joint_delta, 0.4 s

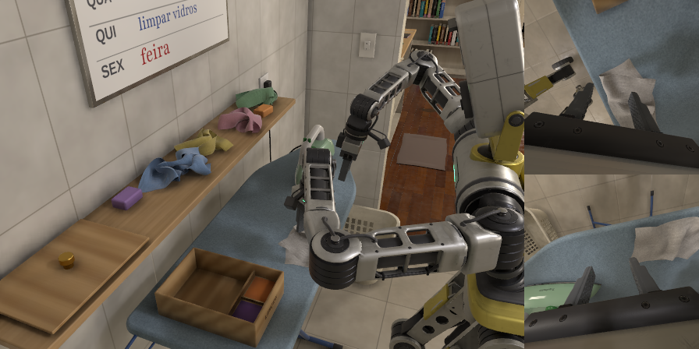R joints 126 51 -117 125 -81 75 -109, 384 -186 1018, 18 0 -98, 3 100 1, 56. L joints 86 29 -81 105 -95 98 -53, 424 86 976, 5 2 -100, 79 -61 3, 57. Torso joints 406. Base. Camera 236 941 1653, 30 -81 -50, -94 -33 -2

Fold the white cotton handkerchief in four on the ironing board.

R478487496497467475490500 L506517492517483491319500
